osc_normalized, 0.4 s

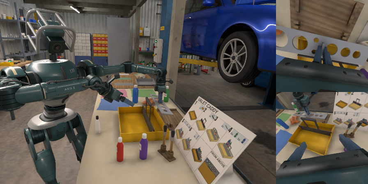R 469 149 270, 18 79 -58, 98 -22 0, 110. L 446 541 155, 3 3 -100, 75 -66 0, 8. Base. Camera 1032 -444 588, -60 74 -31, 77 64 4

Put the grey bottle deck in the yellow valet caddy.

[0.000, 0.000, 0.000, 0.000, 0.000, 0.000, -1.00, -0.003, -0.243, -0.019, -0.040, 0.032, 0.001, 1.00, 0.000, 0.000, 0.000]
